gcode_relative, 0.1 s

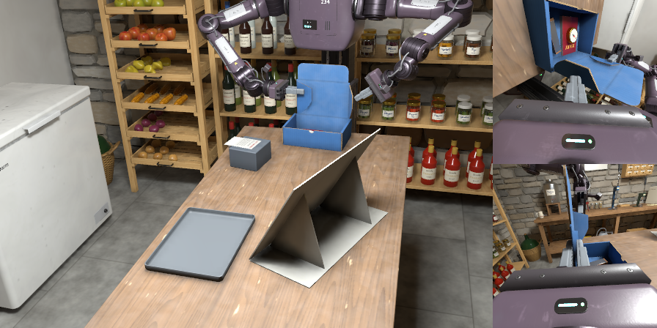R 338 20 1014, -9 100 0, 100 9 0, 6. L 340 252 1016, -2 -81 -59, 6 -59 81, 0. Base. Camera 2157 848 1694, -76 -47 -45, -49 87 -6

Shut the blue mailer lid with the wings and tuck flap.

T1 G91 G1 X0.0 Y0.0 Z0.0 A0.0 B0.0 C0.0 S0.0
T2 G91 G1 X4.1 Y-6.9 Z0.3 A-0.5 B-0.2 C-0.3 S0.0
